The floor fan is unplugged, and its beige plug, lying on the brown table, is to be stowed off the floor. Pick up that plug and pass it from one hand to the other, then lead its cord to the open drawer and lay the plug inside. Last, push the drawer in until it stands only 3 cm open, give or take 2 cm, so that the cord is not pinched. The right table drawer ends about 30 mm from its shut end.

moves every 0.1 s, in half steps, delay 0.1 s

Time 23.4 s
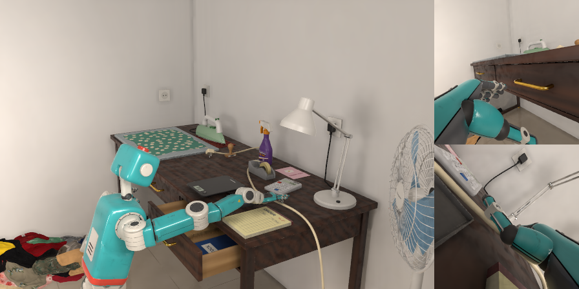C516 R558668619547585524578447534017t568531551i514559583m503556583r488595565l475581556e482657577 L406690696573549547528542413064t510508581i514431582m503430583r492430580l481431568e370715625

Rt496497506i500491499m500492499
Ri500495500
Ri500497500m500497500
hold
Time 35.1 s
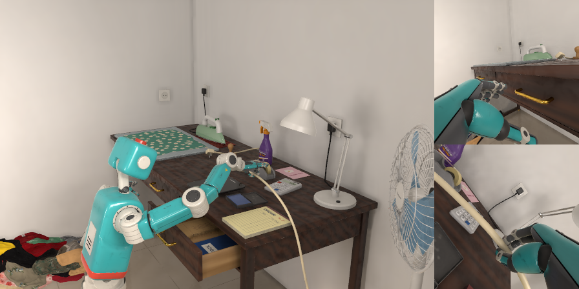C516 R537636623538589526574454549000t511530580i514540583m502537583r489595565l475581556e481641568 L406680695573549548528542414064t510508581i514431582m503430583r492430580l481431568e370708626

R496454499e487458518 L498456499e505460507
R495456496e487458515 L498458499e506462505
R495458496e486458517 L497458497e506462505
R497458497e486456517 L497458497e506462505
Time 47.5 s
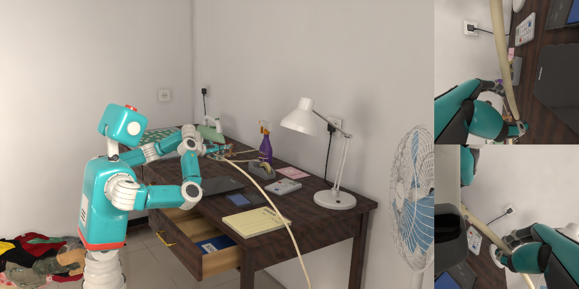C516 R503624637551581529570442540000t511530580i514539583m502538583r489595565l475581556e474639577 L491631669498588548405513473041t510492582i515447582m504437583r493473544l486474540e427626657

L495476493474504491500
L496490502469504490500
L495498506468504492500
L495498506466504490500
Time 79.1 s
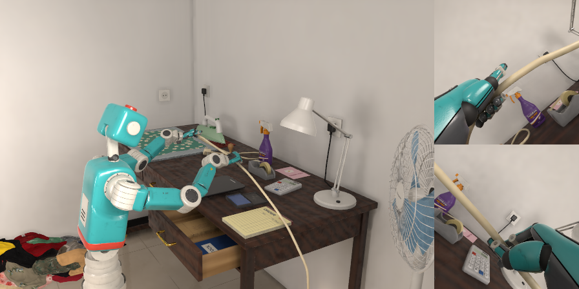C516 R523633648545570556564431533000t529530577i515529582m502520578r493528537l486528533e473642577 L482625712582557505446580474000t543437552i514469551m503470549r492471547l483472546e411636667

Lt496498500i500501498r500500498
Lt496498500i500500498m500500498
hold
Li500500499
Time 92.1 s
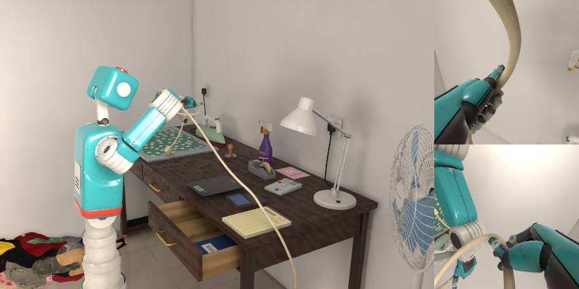C516 R450569654536540584419469550000t529531577i514526580m502517575r493528537l486528533e459556565 L476585707536543583436576488000t540435552i515469538m503471535r492472531l481472531e409613661

R525498430 L526496431
R525498430 L526496431l499499499
R525498430 L528496429
R526498431 L528496429
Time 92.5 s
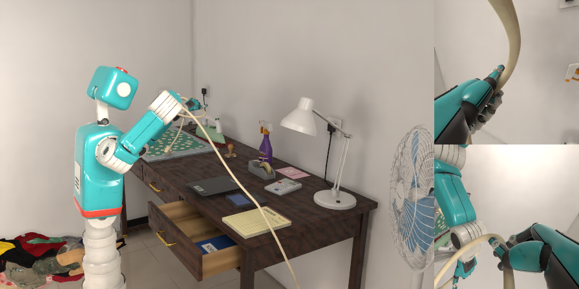C516 R456569639536540584419469550000t529531577i514526580m502517575r493528537l486528533e460555550 L482585693536543583436576488000t540435552i515469538m503471535r492472531l481472530e415616656

R526498431 L526496431e532498472
R524496434e492506447 L523496435e527494473
R520496441e497512453 L519496443
R516498456e497512466 L516496456500498500500
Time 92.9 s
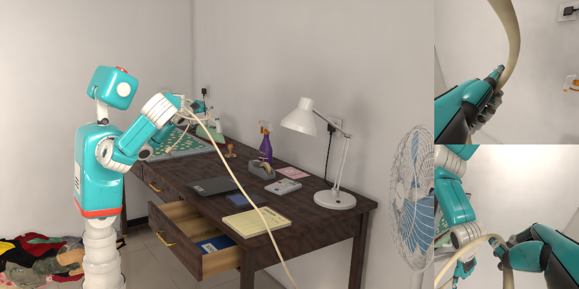C516 R462569625536540584419469549000t529531577i514526580m502517575r493528537l486528533e457555537 L488584679536543583436576489000t540435552i515469538m503471535r492472531l481472530e421617650

R510500469e497508479 L510498469e516492487
R503500484e499504492 L503498484e508492496
R497498495e502502501
hold
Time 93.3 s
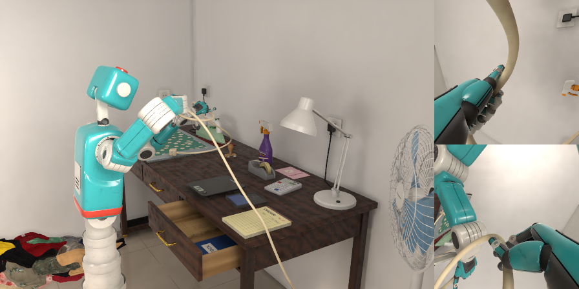C516 R464569620536540584419469550000t529531577i514526580m502517575r493528537l486528533e456557530 L490584674536543583436576488000t540435552i515469538m503471535r492472531l481472530e424616648

hold
hold
hold
L497500500
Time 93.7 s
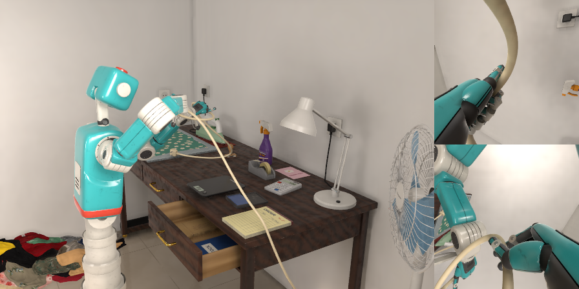C516 R464569620536540584419469550000t529531577i514526580m502517575r493528537l486528533e456557530 L490584674536543583436576488000t540435552i515469538m503471535r492472531l481472530e424616648

L496500502
L496500502
hold
hold
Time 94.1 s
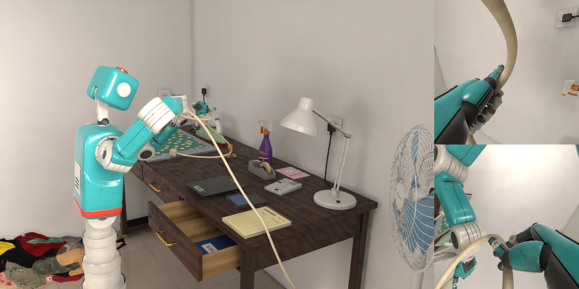C516 R464569620536540584419469550000t529531577i514526580m502517575r493528537l486528533e456557530 L490585674536543583436576488000t540435552i515469538m503471535r492472531l481472530e424616648

hold
hold
hold
hold
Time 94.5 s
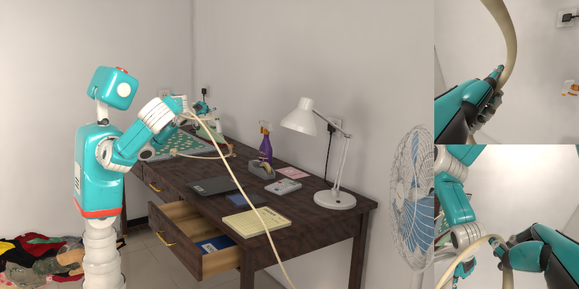C516 R464569620536540584419469550000t529531577i514526580m502517575r493528537l486528533e456557530 L490585674536543583436576488000t540435552i515469538m503471535r492472531l481472530e424616648

hold
hold
hold
hold
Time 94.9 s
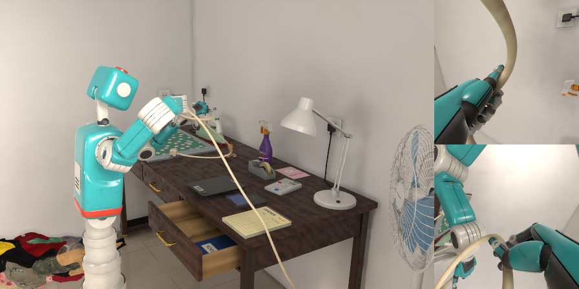C516 R464569620536540584419469550000t529531577i514526580m502517575r493528537l486528533e456557530 L490585674536543583436576488000t540435552i515469538m503471535r492472531l481472530e424616648

hold
hold
hold
hold
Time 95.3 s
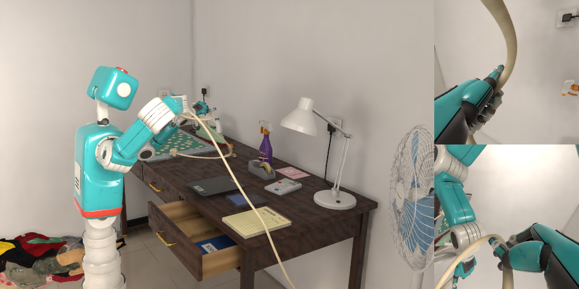C516 R464569620536540584419469550000t529531577i514526580m502517575r493528537l486528533e456557530 L490585674536543583436576488000t540435552i515469538m503471535r492472531l481472530e424616648

hold
R515490476505512507500 L502498473491504495500e504492498
R533482452508526512500e495522456 L508498450482510490500e507486498
R539480441510530513500e497532451 L510498441479512491500e510486498
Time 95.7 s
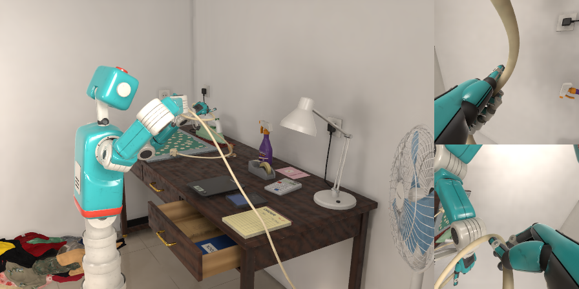C516 R467567617540540583423465554000t529531577i514526580m502517575r493528537l486528533e456558528 L491585671539546579437577486000t540435552i515469538m503471535r492472531l481472530e424616648

R538482445508528512500e502540457 L508500444479512491500e508486496
R534482450508526512500e508544462 L508498450479512491500e508486496
R533482454508526512500e508544468 L507498451481512492500l500499499e509486495
R534482453508528512500e507544472 L508498450481512492500e509486495
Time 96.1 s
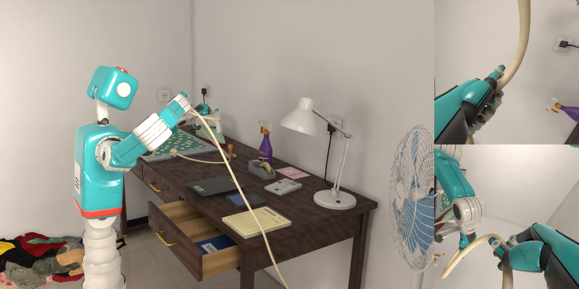C516 R475564605552539576439455565000t529531577i514526580m502517575r493528537l486528533e455566518 L494585659550554568441578480000t540436552i515469538m503471535r492472531l481472530e426613647

R536480447510530513500e505544475 L509500445479514491500e511490491
R540478442511532515500e502542478 L509500440478516489500e514498480
R542478441511534515500e500536482 L509500440476516488500e516504474
R543480442511534515500e499530486 L510500438476514488500e516498477
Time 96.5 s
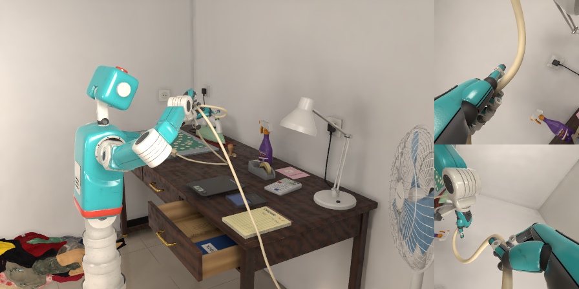C516 R485560593564539566459445572000t528531577i514526580m502517575r493528537l486528533e455575511 L497586646561560552444579474000t542436552i515469538m503471535r492472531l481472530e428611645

R542478444511534515500e501526490 L510498441476514488500e514494480
R542478444511534515500e502520494 L510498441475516489500e513498475
R540478442510534516500e501514496 L510500441476516491500e513502472
R541478441508532515500e501510498 L512502439478516489500e512500476
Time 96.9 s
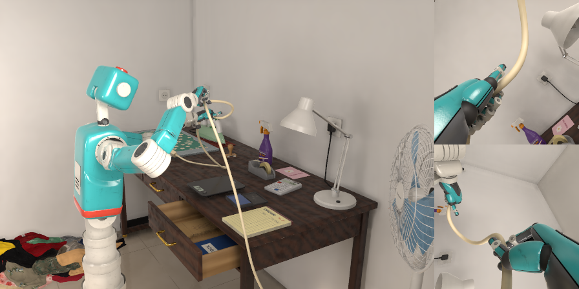C516 R494555580574541553483435574000t528531577i514527580m502517575r493528537l486528533e455581508 L501586633570562534447578466000t542436552i515469538m503471535r492472531l481472530e431611640

R543478442510532513500e504504501 L510500441476516488500t498499500e510492485
R543478442510534513500e505500504 L510500441475516489500l499499499e510484488
R543476442511534515500e506496505 L510500441476516488500t497499500e509482489
R540478445510532513500e508494509 L511500444478514489500e510484485
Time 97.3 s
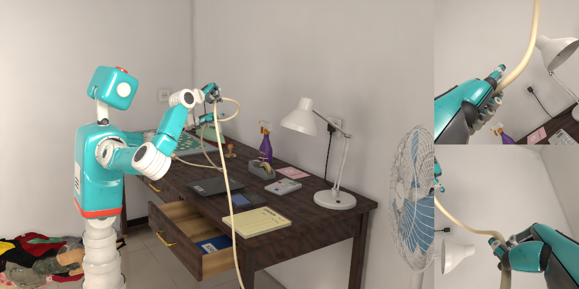C516 R504551567580546538508429570000t528531577i514527580m502517575r493528537l486528533e455583508 L504587620578560514449576459000t541436552i515469537m503471535r492472531l481472530e433610637

R532482456507526511500e515498513 L507500454481512492500t498499500e509486489
R521484468504520508500e525506520 L505500465487510494500t497499499l500499499e506488492
R519488474504518508500e528508523 L503498471488508495500e505490491
R522488471506518508500e526506522 L502500470487508494500e506490490
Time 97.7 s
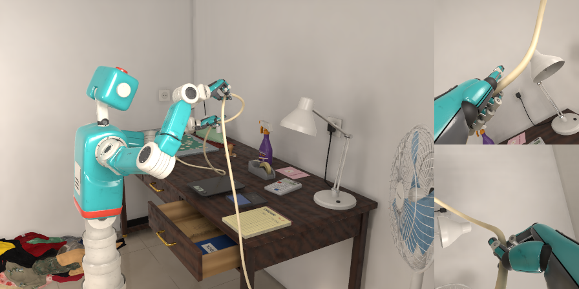C516 R511548558582551526525427563000t528530577i514527580m502517575r493528537l486528533e458583510 L507587610582557500450573454000t538435552i515469537m503471535r492472531l481472529e435607635

R529484459507524511500e524500525 L506500458484510492500e507488485
R538480448510530513500e525490529 L511500446479514491500t499500500e509484479
R545478443511532515500 L512502442475516489500e511482475
R545478443511532515500 L510502441476516488500e511480475
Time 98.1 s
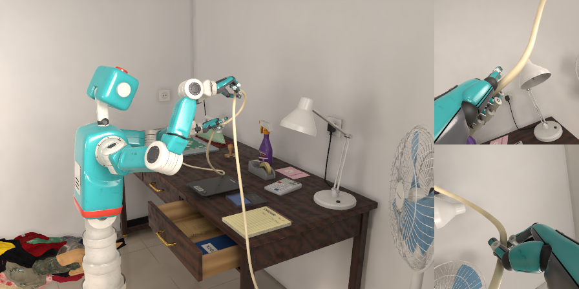C516 R519544548581556515542426552000t528530577i514527580m502517575r493528537l486528533e462583515 L510587600585551486450570448000t536434551i515469537m503471535r492472531l481472529e436604632

R543476442508534515500 L510502441476516488500t502501501e512480471
R539478447508532515500 L509502445478514489500t504501501e510486466
R521486468506520508500 L504500467485508496500t505502501e505492475
R503492490 L499498489t505502501e502494488
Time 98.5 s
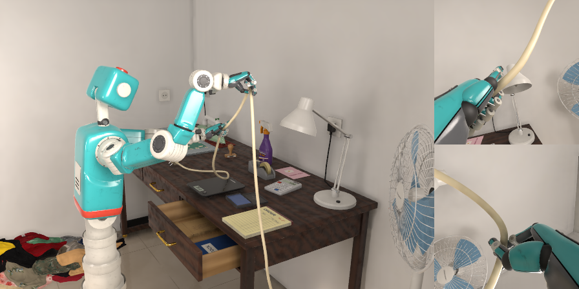C516 R528541536577564502559428535000t528530577i514527581m502518576r493528537l486528533e465577522 L513588587586540469449565443000t538435552i515469537m503471535r492472531l481472529e438601627

L496498499498502499500
R496498502
hold
hold
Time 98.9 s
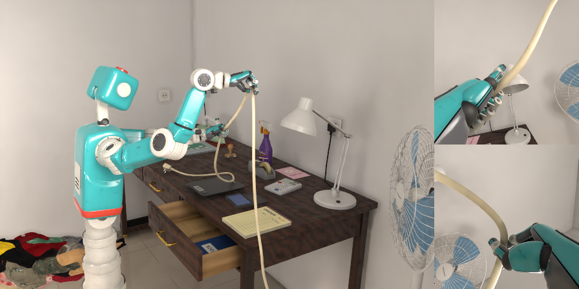C516 R529540535577564501560428534000t528530577i514527581m502518577r493528537l486528533e465576523 L513588587586539467449564443000t541436553i515469537m503471535r492472531l481472529e438600626

hold
R495498503
R493498505
R493498505499502502500
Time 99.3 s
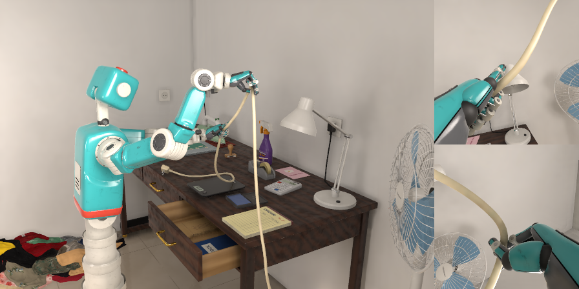C516 R529540535577564501560428534000t528530577i514527581m502518577r493528537l486528533e465576523 L513588587586540467449564443000t542436553i515469537m503471535r492472531l481472529e438600626

L496498502
R493498502500500500500
hold
hold
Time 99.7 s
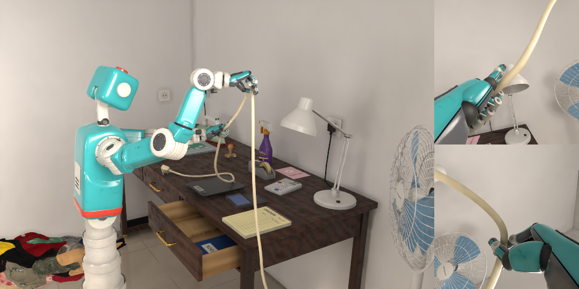C516 R529540536577564500560428534000t528530577i514527581m502518577r493528537l486528533e465575523 L513588587586540467449564443000t542436553i515469537m503471535r492472531l481472529e438600626

hold
hold
R496498502
hold
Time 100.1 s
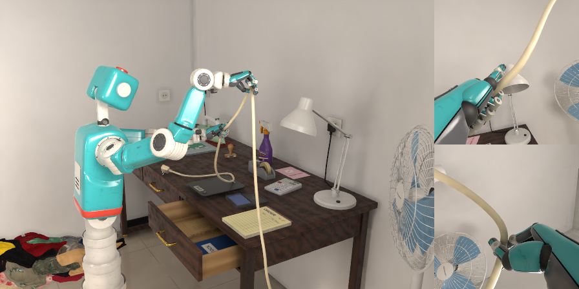C516 R529540536577564500560428534000t528530577i514527581m502518577r493528537l486528533e465576523 L513588587586540467449564443000t542436553i515469537m503471535r492472531l481472529e438600626

hold
hold
hold
hold
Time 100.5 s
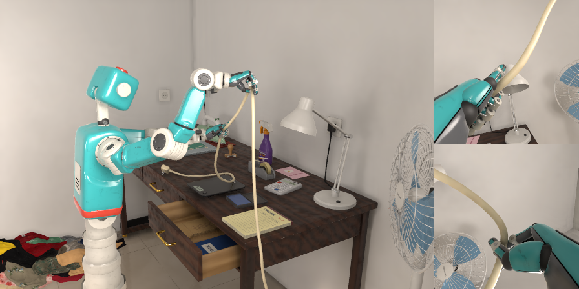C516 R529540536577564500560428534000t528530577i514527581m502518577r493528537l486528533e465576523 L513588587586540467449564443000t542436553i515469537m503471535r492472531l481472529e438600626

Li500499498m500499498r499499499l499500500
Li499501509m500501510r500502509l500502509
Li499492524m500494527r500497526l500497521
Li500479530m500473537r500479536l498482529
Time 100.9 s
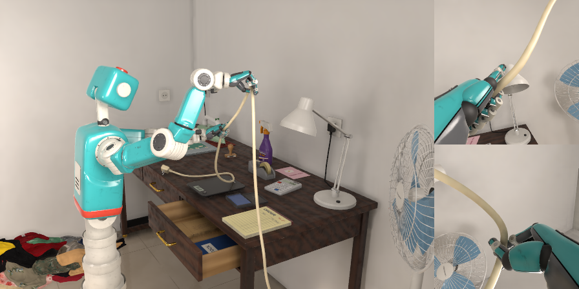C516 R529540536577564500560428534000t528530577i514527581m502518577r493528537l486528533e465576523 L513588587586540467449564443000t542436553i515471542m503473540r492474536l481475534e438600626

Li501475522m499471527r500476528l497477522
Li501478509m499481511l496478511
Li501489502m500492502r499490503l498491502
Li500498500l500500499
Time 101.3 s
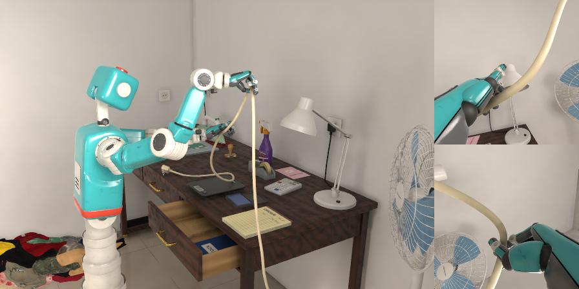C516 R529540536577564500560428534000t528531577i514527581m502518576r493528537l486528533e465576523 L513588587586539467449564443000t542437553i515445570m503447573r492452569l478451561e438600626

Li500503500l501504499
hold
hold
hold
hold
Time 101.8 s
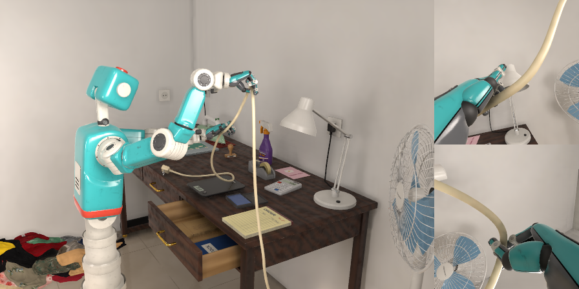C516 R529540536577564500560428534000t528531577i514527581m502518576r493528537l486528533e465576523 L513588587586539467449564443000t542437553i515447570m503445574r491448569l479454560e438600626

hold
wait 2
L493494505
L485486511e498484514
L472474521e494472532
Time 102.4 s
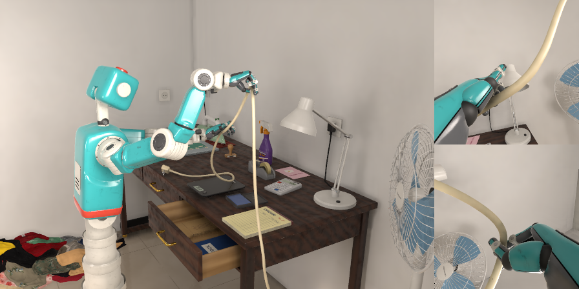C516 R529540536577564500560428534000t528531577i514527581m502518577r493528537l486528533e465576523 L513588587586540468449564443000t542437553i515447570m503445574r491448569l479454560e438600626

L455462533e487462549
L440454541e480452559
L427458544e472456565
L421464541e468472560
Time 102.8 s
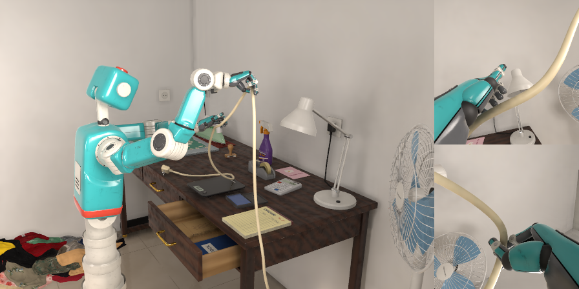C516 R529540536577564500560428534000t528531577i514527581m502519577r493528537l486528533e465575522 L505581593586539467449564443000t542437553i515447570m503445574r491448569l479454560e435592636

L417468540
L428474534
L459488518
hold
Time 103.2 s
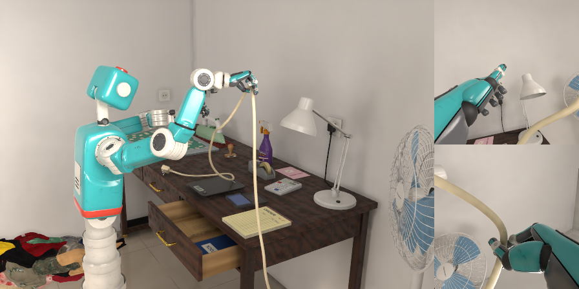C516 R529540536577564500560428534000t528531577i514527581m502519577r493528537l486528533e465576523 L489574601586539467449564443000t542437553i515447570m503445574r491448569l479454560e428588649

L497500500
hold
L496498502
hold
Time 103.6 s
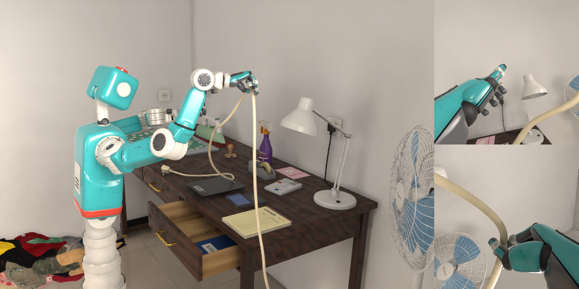C516 R529540536577564500560428534000t528531577i514527581m502519577r493528537l486528533e465576523 L488574602586539467449564443000t542437553i515447570m503445574r491448569l479454560e428588649

R494498501
hold
hold
hold
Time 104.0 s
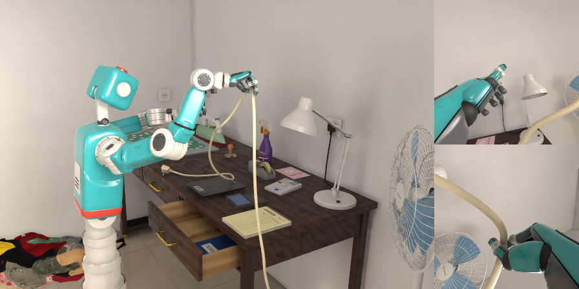C516 R529540536577564500560428534000t528531577i514527581m502519577r493528537l486528533e465576522 L487574602586539467449564443000t542437553i515447570m503445574r491448569l479454560e428588649

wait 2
Lt501501501
Lt507511507i500497505m500498501r500502500
Lt506531520i500491512m501495505r500509496l501504498
Lt490550527i500486511m501492507r501520488l503513494
Lt463559521i500490506m501489507r502521480l505518485
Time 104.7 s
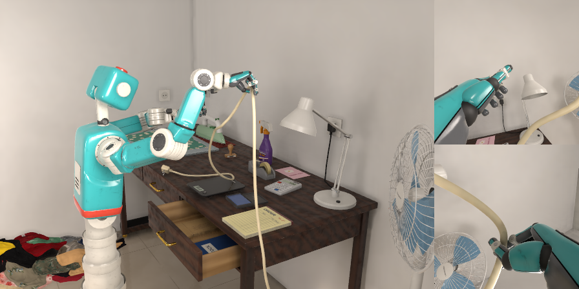C516 R529540536577564500560428534000t528531577i514527581m502519577r493528537l486528533e465576522 L487574602586539467449564443000t549448561i515442577m503442576r491452569l479455560e428588649

Lt463543510m501491504r502514480l504515484
Lt475524500i500498500r501506487l505507487
hold
Lt497503499r500501497l502500496
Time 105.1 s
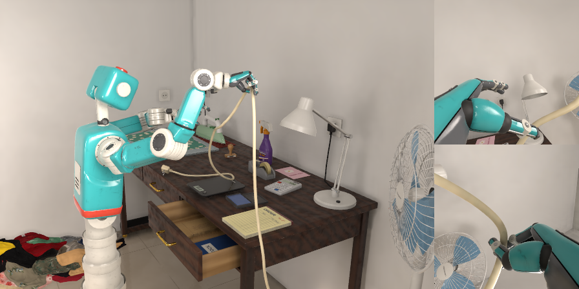C516 R529540536577564500560428534000t528531577i514527581m502519577r493528537l486528533e465576522 L487574602586539467449564443064t513505582i516432582m504431582r493473546l485474543e428588649

L490506515497496503500t498497501i500503501m500502500l501500498
L473526548489490509500t499485503i500509502m500508501r500500498
L459542578483486517500t500495501i500504501m500503500r500500499
L453548591481484520500t500502500i500499500r500500501
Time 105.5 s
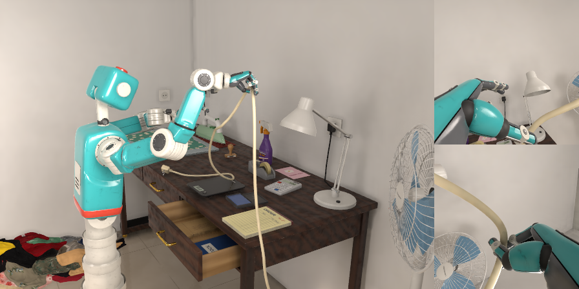C516 R529540535577564500560428534000t528531577i514527581m502519577r493528537l486528533e465576522 L485576606586541469449561439060t510503583i516434583m504433583r493474543l486474539e425590652

L454548592481482520500i500496499m500497500r500500501
L457548589481482520500
L455550588481482520500m500499500e424522541
L455550588481482520500e418514536
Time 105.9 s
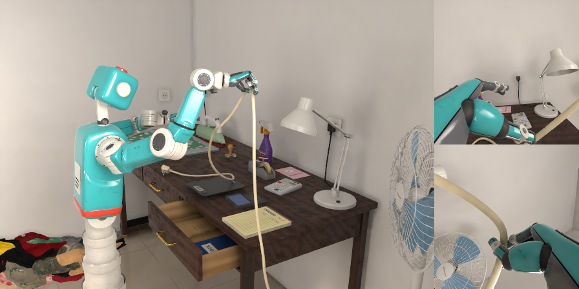C516 R529540536577564500560428534000t528531577i514527581m502519577r493528537l486528533e465576522 L476587626583549473450543425061t510504582i515435583m504433583r493474544l486474539e412597663

L456548591481482520500e414512528
L456548591481484520500e411508519
L455550588481484520500e412502512
L455550588481482520500
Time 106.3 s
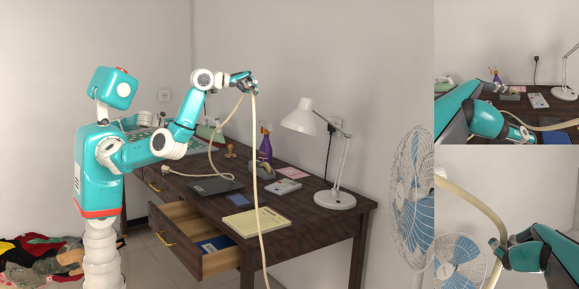C516 R529540536577564500560428534000t528531577i514527581m502519577r493528537l486528533e465576523 L467598645578558475455524414061t510505582i515436584m504433583r493474544l486474539e393600670

L456548591481482520500
L457548592481482520500
L457550589481482520500
L457550589481484520500
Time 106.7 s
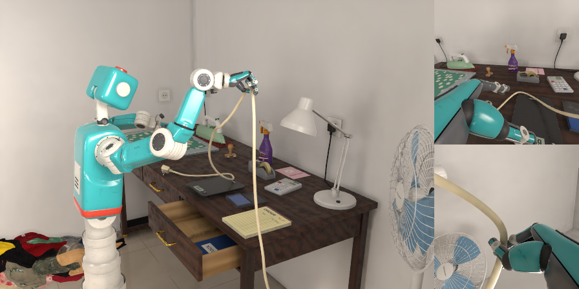C516 R529540536577564500560428534000t528531577i514527581m502519577r493528537l486528533e465576522 L458609664572565476464504407061t510505582i515436584m504433583r493474544l486474539e376599670

L456550591482484519500
L456550591482482519500
L457550589482482522500
L457550589482482522500
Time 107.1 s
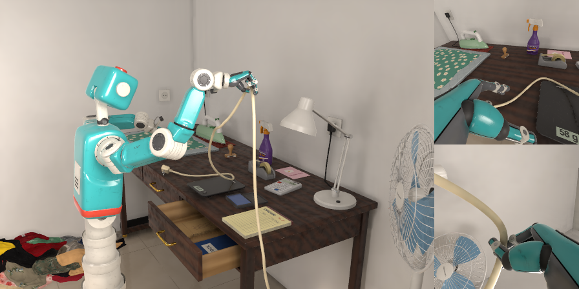C516 R529540536577564500560428534000t528531577i514527581m502519577r493528537l486528533e465576522 L449620684565572474477486404061t510505582i515436584m504433583r493474544l486474539e368597668

L457548589481482520500
L457550589481484520500
L457550589481484520500
L458548588483482520500
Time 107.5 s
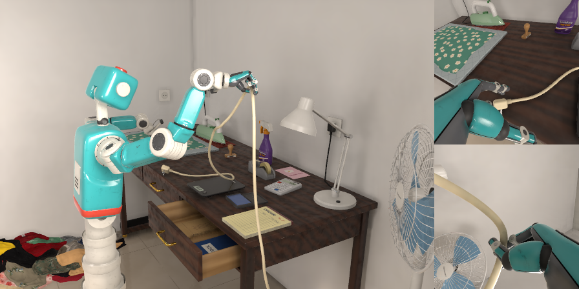C516 R529540536577564500560428534000t528531577i514527581m502519577r493528537l486528533e465576522 L440631703557577471492470405061t510505582i515436584m504433583r493474544l486474539e371599669

L464540574486484517500
L478524539491492511500
hold
hold
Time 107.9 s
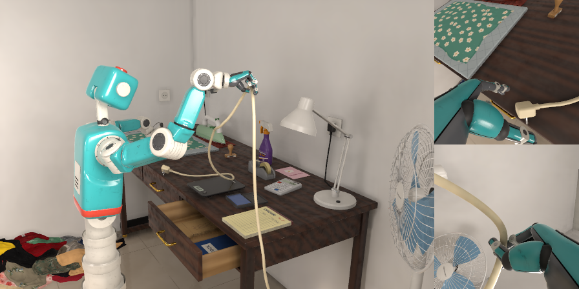C516 R529540536577564500560428534000t528531577i514527581m502519577r493528537l486528533e465576522 L433640718551580468505459409061t510505582i515436584m504433583r493474544l486474539e382603670

hold
hold
hold
L500498497
hold
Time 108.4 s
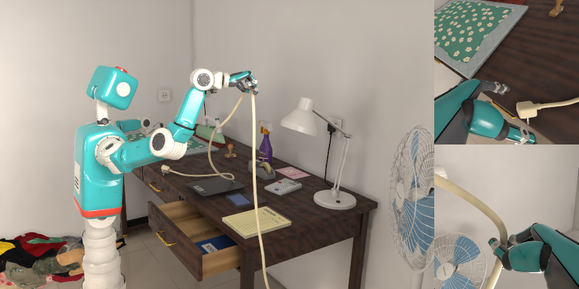C516 R529540536577564500560428534000t528531577i514527581m502519577r493528537l486528533e465576522 L433640718550580468506460409061t510505582i515436584m504433583r493474544l486474539e382603670

hold
L495506496512506495500t500498500i500497499m500502500
L491512495525514489500t500495500i500505499m500505500
L490514494530516486500
L490514494530516486500t500496500i500501499m500505500
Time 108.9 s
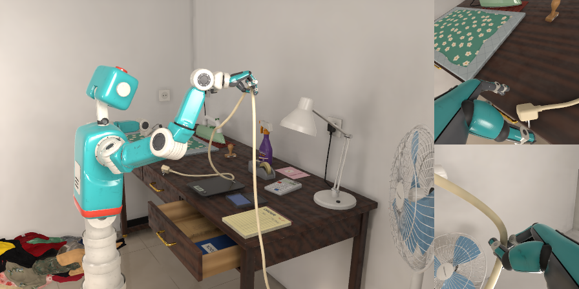C516 R529540536577564500560428534000t528531577i514527581m502519577r493528537l486528533e465576522 L433641718552581472500468405057t510502582i515437584m504435583r493474544l486474539e378603670

L491514492530516486500t500496500i500501499m500504500
L492514494530518486500t500487500i500505500m500506499r500500499
L491516495529518487500t500498500i500502500m500502500r500500499
L490516494530516489500r500499500
